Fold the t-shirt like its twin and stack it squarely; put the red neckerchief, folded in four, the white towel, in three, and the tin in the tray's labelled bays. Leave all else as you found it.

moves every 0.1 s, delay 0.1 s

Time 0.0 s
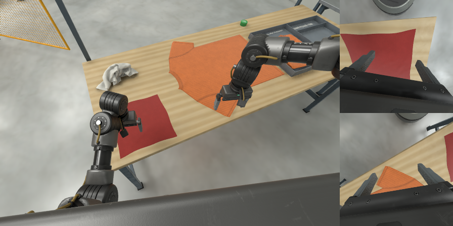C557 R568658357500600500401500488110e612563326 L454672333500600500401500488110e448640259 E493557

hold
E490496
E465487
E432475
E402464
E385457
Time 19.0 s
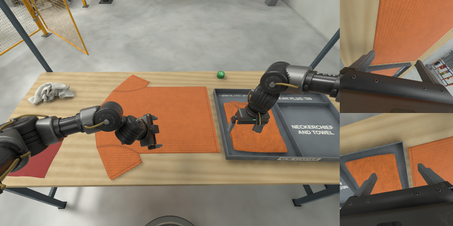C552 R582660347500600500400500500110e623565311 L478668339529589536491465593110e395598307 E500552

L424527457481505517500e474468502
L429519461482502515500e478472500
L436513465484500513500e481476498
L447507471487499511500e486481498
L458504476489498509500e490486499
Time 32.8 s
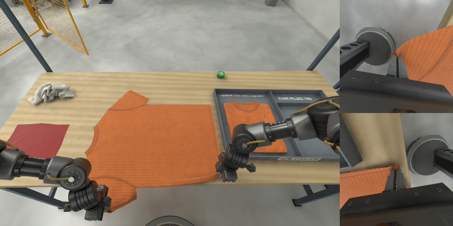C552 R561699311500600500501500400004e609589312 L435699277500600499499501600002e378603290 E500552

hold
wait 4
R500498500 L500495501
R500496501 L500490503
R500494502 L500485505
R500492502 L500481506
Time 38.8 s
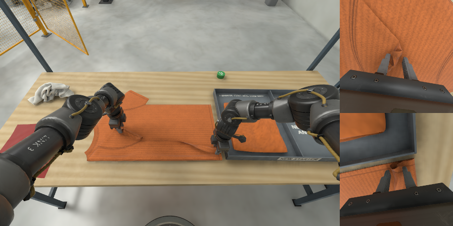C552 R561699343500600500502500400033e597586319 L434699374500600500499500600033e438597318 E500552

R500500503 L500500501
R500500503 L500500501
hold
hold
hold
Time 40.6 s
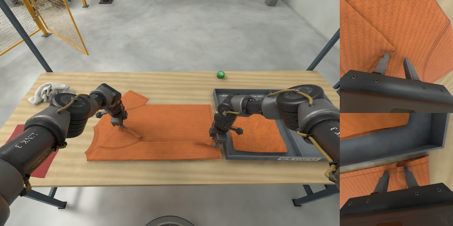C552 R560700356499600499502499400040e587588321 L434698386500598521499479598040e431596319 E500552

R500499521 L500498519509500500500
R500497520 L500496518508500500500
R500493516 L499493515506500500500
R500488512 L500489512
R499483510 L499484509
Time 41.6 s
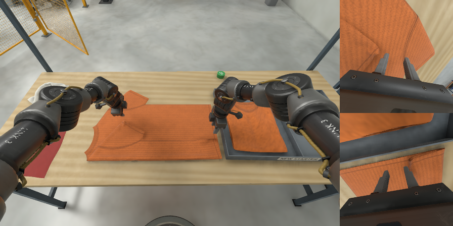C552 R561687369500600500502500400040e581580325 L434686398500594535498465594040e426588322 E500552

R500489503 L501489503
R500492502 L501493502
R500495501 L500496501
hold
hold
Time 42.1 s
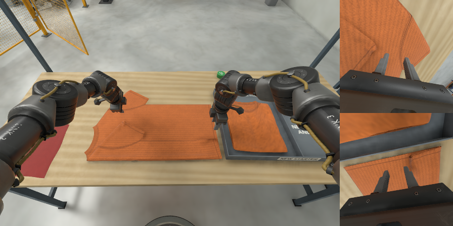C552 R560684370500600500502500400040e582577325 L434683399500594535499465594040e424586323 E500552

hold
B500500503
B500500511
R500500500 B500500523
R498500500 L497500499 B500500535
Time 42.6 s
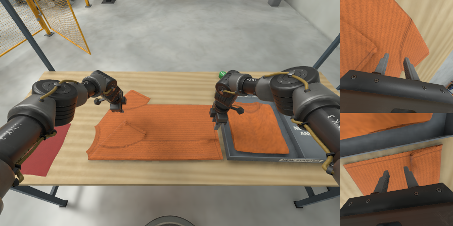C552 R560684371499600500502500400040e581578325 L434683399499594535499465594040e424586323 E500552

B500500545
R497499500 B500500554
L499500499 B500500562
L499500499 B500500569
R499499500 B500500573
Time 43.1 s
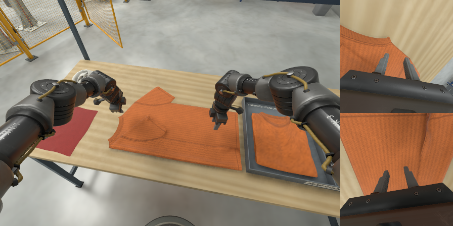C552 R560684371499600500502500400040e581578325 L434683399500594535499465594040e423585322 E500552

B500500575
B500500578
B500500575
L500499499500499500500 B500500574
B500500568
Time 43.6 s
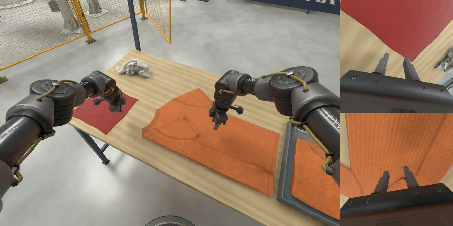C552 R560684371500600500502500400040e584578323 L434683399500594535498465594040e426586324 E500552

L501499500500500500500 B500500561
R501500500 B500500553
R502500500 B500500545
B500500534
R502500499 L502500500 B500500523
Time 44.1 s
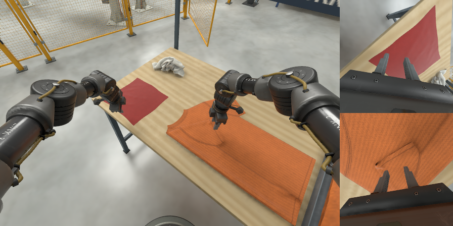C552 R560684371500600500502500400040e583578325 L434683399500594535498465594040e425586323 E500552

B500500511
R502500499 L503499500 B504500502
B513500499
B524500499
B535500499
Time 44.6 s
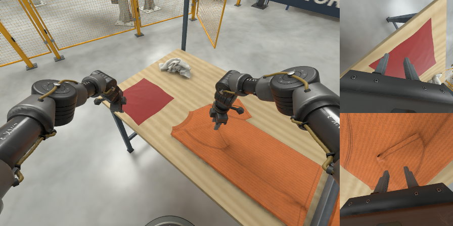C552 R560683371500600500502500400040e582578325 L434682400500594535498465594040e424586322 E500552

B545500499
R500502503 B552500499
B556500499
B557500499
B557500499
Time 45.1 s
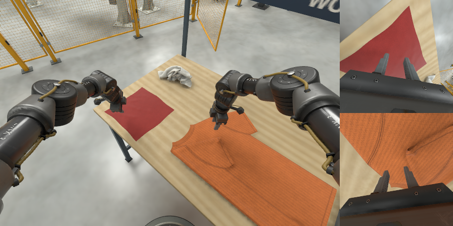C552 R560684370500600500502500400040e582578322 L434683399500594535498465594040e424586319 E500552

B553500499
B549500499
B542500499
L500499499 B531500500
B521500500
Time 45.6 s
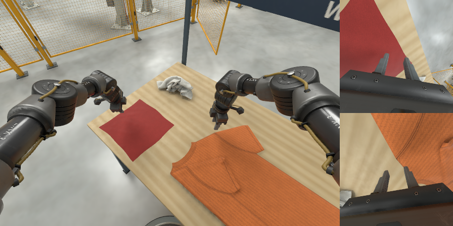C552 R560684370500600499502499400040e582577323 L434684398500594534498466594040e424586320 E500552

hold
B501500496
B499500488
B500500478
L502501502 B500500468
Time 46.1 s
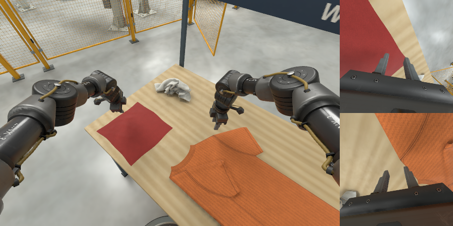C552 R561683371500600500502500400040e581578327 L435683400500594535498465594040e424586322 E500552

R502502502500501500500 B500500460
R502501500 L503500501 B500500452
B500500444
R501499498 B500500438
L501499499500501500500 B500500432
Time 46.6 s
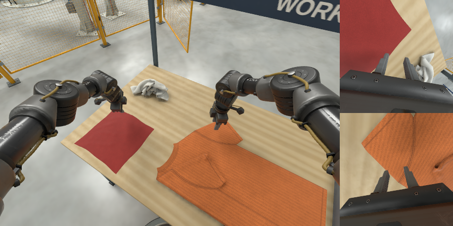C552 R561684371500600500501500400040e579578328 L435683400500594535498465594040e423586321 E500552

R501500500 B500500428
R501500500 B500500425
L501500500 B500500421
L501499499 B500500420
B500500421
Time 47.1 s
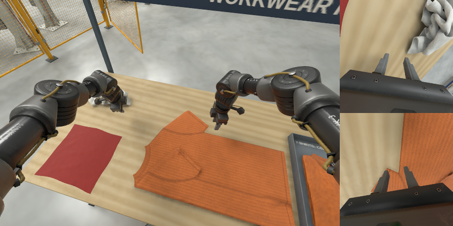C552 R561684370500600500501500400040e579577327 L435683399500594534499466594040e422586320 E500552

B500500422
B500500422
B500500426
B500500431
B500500437
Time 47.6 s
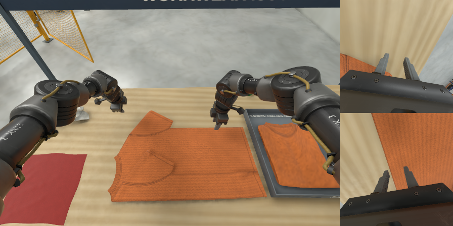C552 R561684370500600500501500400040e582577325 L435683399500594534499466594040e425586322 E500552

B500500444
B500500450
L498500499 B500500458
R498500500 B500500467
B500500475
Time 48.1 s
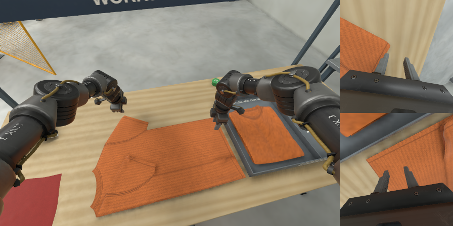C552 R560684370500600500501500400040e581578326 L435683399500594534499466594040e424586322 E500552

L498500500 B500500485
R499499500 L497500500500499500500 B500500494
hold
L500500499500500500500
hold
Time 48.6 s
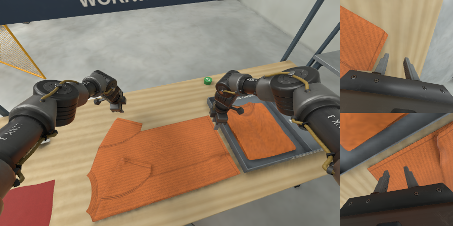C552 R561684370500600500501500400040e582578325 L434683399500594534498466594040e425586322 E500552

R500500500 L500499500
hold
hold
R500500500 L500500500
hold
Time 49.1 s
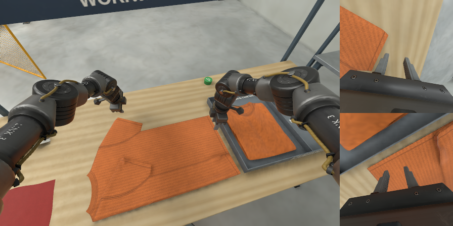C552 R560684371500600500501500400040e582578325 L434683399500594534498466594040e425586323 E500552

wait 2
L500499500
R500499500e502500501 Le496500501
Re504501501 Le492500502
Re506502501 Le490501502
Re506502501 Le489501502
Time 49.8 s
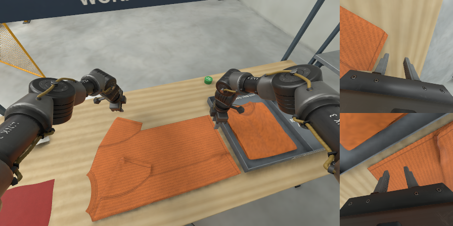C552 R560680371500600500501500400040e583575326 L434680399500594534498466594040e422583323 E500552

Re506503501 Le489502502
Re507504501 Le488503502
Re508504501 L500499499e488504502
Re508504501 Le489504502
Re507505501 L500499500e490505502
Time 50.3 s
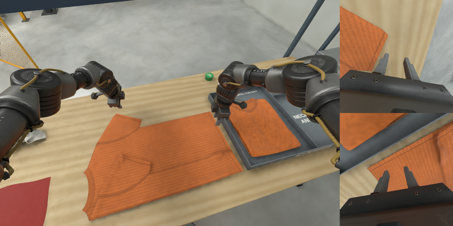C552 R560672371500600500501500400040e587569326 L434671399499594535498465594040e416576324 E500552

Re507506501 Le491506501
R500499499e507507500 Le491506501
Re506506500 Le492506501
Re505506500 Le493507501
Re505506500 Le493507501
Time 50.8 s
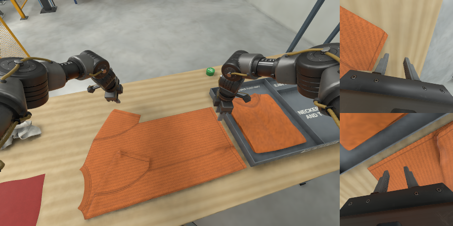C552 R560660371500600500501500400040e591560327 L434659399500594535498465594040e412568324 E500552

R500500500e505507500 Le493507501
Re504507500 L500500500e494507500
R500500500e504507499 Le495507500
Re503506499 Le496507500
Re502505499 Le497506500
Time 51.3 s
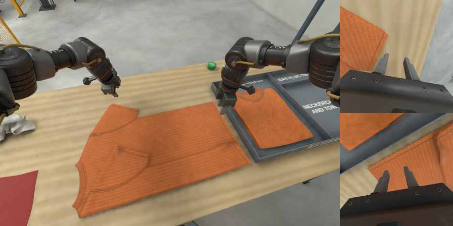C552 R560649371500600500501500400040e593553326 L434648399500594534498466594040e408560324 E500552

R500500500 L500500500
Re501504500 Le499503500
R500501500
hold
hold
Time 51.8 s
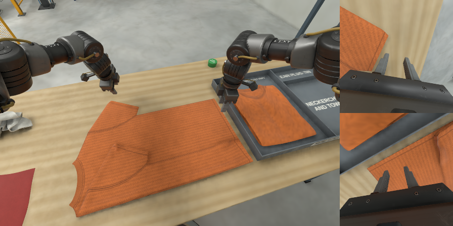C552 R560647371500600500501500400040e593551326 L434646399500594534498466594040e408559324 E500552

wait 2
E500506
E500518
E500527
E500523
hold
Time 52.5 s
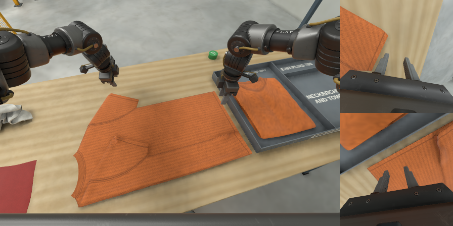C556 R560645372500600500501500400040e593550327 L434644400500594534498466594040e408558325 E500556

hold
hold
hold
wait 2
R500501503500499500500 L499502498499499500500
R500502506500498500500 L498504496497498500500
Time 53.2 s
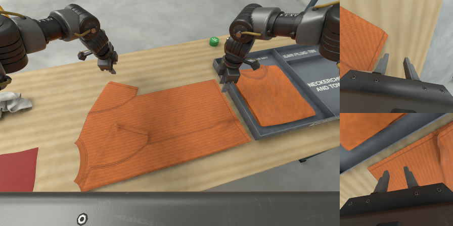C558 R560645373500600500502500400040e593549328 L434644400499594533497467594040e408557326 E500558

R499505510500496500500 L496506494495496499500
R498506513500494500500 L495508493493495499500
R498508517500493500500 L494510490491494499500
R498509520500493500500 L493511488490493499500
R498510521500493500500 L492512487490492499500
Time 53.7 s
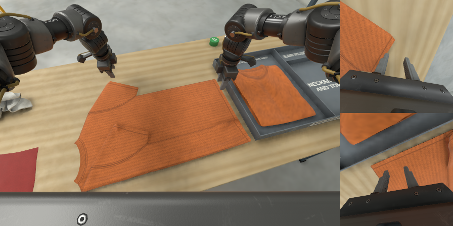C558 R559649381500600499513499401040e584553330 L431649395498598519487481597040e413560327 E500558

R498509521501492500500 L491512488490492499500
R499510520501492499500 L492512488490492498500
R499511520500492499500 L493512488490492498500
R498512517500494500500 L494513489491493499500
R498514514501495500500 L495514491493495500500
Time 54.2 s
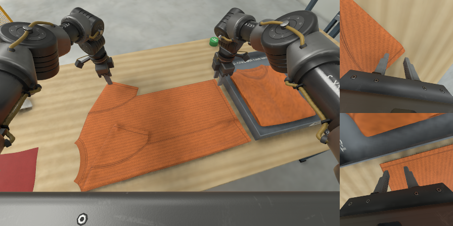C558 R559654390500600499525499403040e565563330 L427655390500600503474497597040e427566329 E500558

R499516509501497500500 L498514495496497500500
R500515504 L500512499
R500513501 L500511499
R499510500 L500508500
R500506500 L499505500
